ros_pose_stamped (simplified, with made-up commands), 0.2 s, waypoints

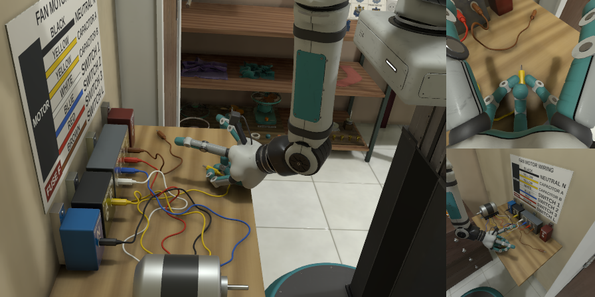R 469 75 13, 66 -51 -56, -72 -20 -67, 87, tips 0 -119 127, 112 -36 129, 10 10 145, 12 -17 93, -9 -4 143. Base. Camera 492 847 556, -4 -85 -53, -100 1 7
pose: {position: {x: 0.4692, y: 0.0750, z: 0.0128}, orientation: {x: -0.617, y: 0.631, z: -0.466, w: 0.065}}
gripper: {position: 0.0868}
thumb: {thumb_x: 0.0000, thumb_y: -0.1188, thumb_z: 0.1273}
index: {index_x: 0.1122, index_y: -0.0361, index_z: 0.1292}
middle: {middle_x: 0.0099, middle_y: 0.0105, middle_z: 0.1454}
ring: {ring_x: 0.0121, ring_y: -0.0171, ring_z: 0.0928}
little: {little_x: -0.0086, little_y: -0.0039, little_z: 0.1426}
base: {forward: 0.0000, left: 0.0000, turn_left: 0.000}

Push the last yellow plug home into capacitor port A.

pose: {position: {x: 0.4695, y: 0.0747, z: 0.0123}, orientation: {x: -0.617, y: 0.631, z: -0.466, w: 0.065}}
gripper: {position: 0.0904}
thumb: {thumb_x: 0.0000, thumb_y: -0.1189, thumb_z: 0.1271}
index: {index_x: 0.1122, index_y: -0.0360, index_z: 0.1292}
middle: {middle_x: 0.0130, middle_y: 0.0155, middle_z: 0.1454}
ring: {ring_x: 0.0120, ring_y: -0.0169, ring_z: 0.0930}
little: {little_x: -0.0146, little_y: -0.0059, little_z: 0.1426}
